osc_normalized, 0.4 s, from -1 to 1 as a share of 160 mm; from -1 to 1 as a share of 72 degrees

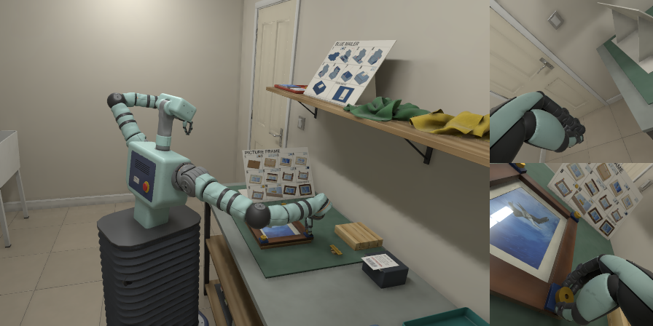R 467 -528 897, -1 -1 -100, 70 71 -1, 19, tips 12 25 104, 20 55 105, 5 57 105. L 410 361 1156, 1 0 -100, -100 3 -1, 0, tips 12 -36 104, 20 -41 105, 6 -43 105. Base. Camera -618 -1248 1635, 65 69 -33, 74 -67 5

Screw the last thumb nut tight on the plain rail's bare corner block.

[0.001, 0.003, -0.001, -0.001, 0.000, -0.613, 0.91, -0.001, -0.015, 0.001, 0.000, 0.000, 0.000, 0.000, -0.008, 0.000, 0.000, 0.005, -0.002, 0.000, 0.000, 0.000, 1.00, 0.000, 0.000, 0.000, 0.000, 0.000, 0.000, 0.000, 0.000, 0.000, 0.000, 0.000, 0.000]
